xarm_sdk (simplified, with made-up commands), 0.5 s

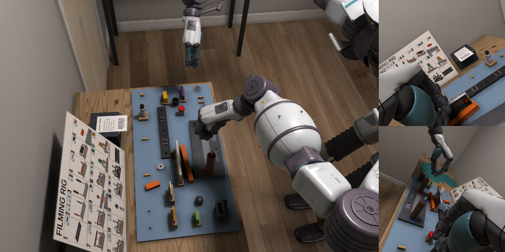R 665 -295 187, 6 20 -98, 28 94 21, 0, tips 22 52 153, 34 65 154, 9 64 154. L 658 60 192, 11 -1 -99, -99 4 -11, 0, tips 21 -52 152, 33 -64 154, 9 -64 153. Base. Camera 828 760 1167, -9 -60 -79, -99 13 1
right.set_servo_cartesian([665.2, -294.7, 186.5, 167.9, 0.1, 163.2])
right.set_gripper_position(0)
right.move_thumb(21.6, 51.6, 152.9)
right.move_index(33.6, 65.5, 154.4)
right.move_middle(8.8, 63.9, 154.1)
left.set_servo_cartesian([657.7, 59.9, 192.0, -173.8, -0.1, -92.5])
left.set_gripper_position(0)
left.move_thumb(21.3, -52.3, 152.3)
left.move_index(33.5, -64.5, 154.1)
left.move_middle(8.6, -64.4, 153.5)
base.move(0.0, 0.0, 0.0)

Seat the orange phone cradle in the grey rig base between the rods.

right.set_servo_cartesian([665.3, -294.3, 186.4, 168.0, 0.1, 163.2])
right.move_thumb(21.5, 53.5, 152.4)
right.move_index(33.2, 64.6, 153.4)
right.move_middle(8.7, 62.4, 153.4)
left.set_servo_cartesian([670.5, 82.9, 185.8, -174.1, -0.1, -109.7])
left.move_thumb(21.3, -54.0, 152.6)
left.move_index(33.4, -63.3, 154.3)
left.move_middle(8.5, -63.0, 153.5)
base.move(0.2, 0.0, 0.0)
